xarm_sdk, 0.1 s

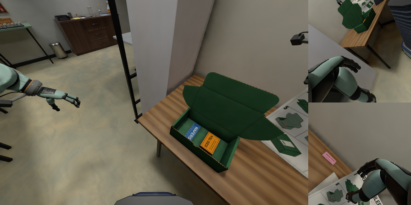R 496 -528 1081, -21 -12 -97, 52 -85 -1, 50, tips 13 8 105, 18 71 106, 3 71 105. L 511 402 910, 0 0 -100, -30 95 0, 69, tips 13 2 104, 17 -80 105, 3 -80 105. Base. Head 0 34. Camera 202 -1 1278, 68 0 -74, 0 -100 0
right.set_servo_cartesian([495.5, -528.2, 1080.7, -179.7, 14.0, 31.4])
right.set_gripper_position(530)
right.move_thumb(12.9, 7.8, 104.6)
right.move_index(17.5, 70.7, 105.7)
right.move_middle(3.1, 70.8, 105.2)
left.set_servo_cartesian([511.0, 402.1, 910.0, 179.9, 0.0, -162.4])
left.set_gripper_position(731)
left.move_thumb(12.7, 1.8, 104.3)
left.move_index(17.2, -79.9, 105.4)
left.move_middle(3.3, -80.4, 105.4)
base.move(0.0, 0.0, 0.0)
head.move(-0.1, 34.1)

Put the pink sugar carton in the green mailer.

right.set_servo_cartesian([494.3, -527.2, 1081.8, -179.8, 13.9, 31.4])
right.move_thumb(12.7, 7.0, 104.6)
right.move_index(17.5, 70.6, 105.7)
right.move_middle(3.2, 70.9, 105.2)
left.set_servo_cartesian([509.9, 403.0, 910.2, 179.9, 0.0, -162.4])
left.set_gripper_position(730)
left.move_thumb(12.7, 1.2, 104.3)
left.move_index(17.2, -80.4, 105.4)
left.move_middle(3.3, -80.2, 105.4)
base.move(8.0, -2.8, 3.7)
